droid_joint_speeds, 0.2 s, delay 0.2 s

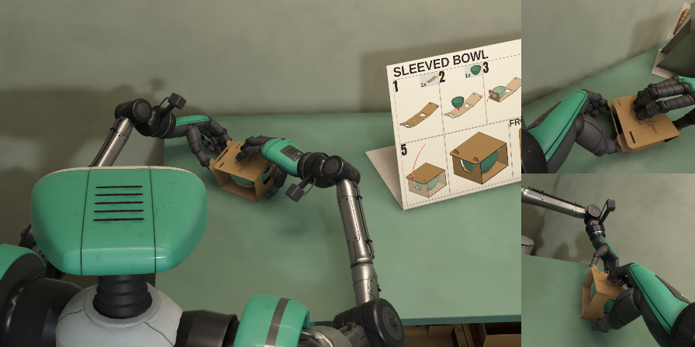R joints 61 24 -33 72 92 -54 -46, 672 -39 42, 16 53 -84, 46 71 53, 83, tips 15 -2 125, 21 96 126, 4 97 125, -13 97 122, -28 96 107. L joints 68 9 -18 56 56 -70 13, 716 52 34, -18 -64 -75, -98 20 6, 59, tips 15 -10 124, 21 -84 125, 4 -84 125, -12 -85 122, -28 -87 109. Torso joints 151. Base. Camera -505 -328 1176, 71 17 -68, 24 -97 1

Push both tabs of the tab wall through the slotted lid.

[-0.15, -0.07, 0.17, 0.00, 0.19, 0.08, -0.22, 0.14, 0.000, 0.000, 0.000, 0.000, 0.000, 0.000, 0.000, 0.000, 0.000, 0.000, 0.000, 0.000, 0.000, 0.000, 0.000, -0.03, -0.03, -0.02, 0.05, -0.03, 0.02, 0.05, 0.39, 0.000, 0.000, 0.000, 0.000, 0.000, 0.000, 0.000, 0.000, 0.000, 0.000, 0.000, 0.000, 0.000, 0.000, 0.000, 0.000, 0.000, 0.000, 0.00]
